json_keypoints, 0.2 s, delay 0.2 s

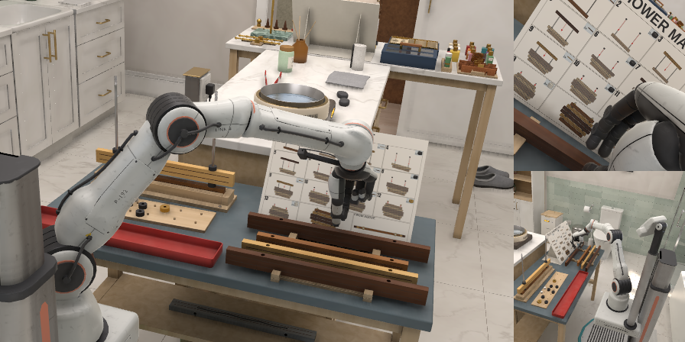R 585 -473 97, 0 0 -100, 100 2 0, 17, tips 22 47 176, 33 86 178, 9 86 177, -14 57 91, -31 56 83. Base. Camera -880 -625 856, 88 23 -41, 28 -96 7
{"arm": {"points": [584.7, -472.9, 216.7, 566.0, -473.1, 96.7, 603.3, -472.5, 96.7], "thumb": [21.9, 47.4, 175.7], "index": [33.4, 85.6, 177.7], "middle": [9.0, 86.4, 177.1], "ring": [-14.1, 57.4, 91.2], "little": [-30.6, 55.8, 82.5]}, "base": [0.0, 0.0, 0.000]}

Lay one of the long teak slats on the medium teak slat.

{"arm": {"points": [585.3, -473.8, 213.6, 564.2, -474.1, 93.6, 606.3, -473.3, 93.6], "thumb": [21.7, 44.5, 176.1], "index": [33.4, 87.9, 178.0], "middle": [9.0, 87.9, 177.5], "ring": [-14.1, 56.8, 93.9], "little": [-29.7, 56.0, 84.0]}, "base": [-0.2, 0.1, 0.000]}
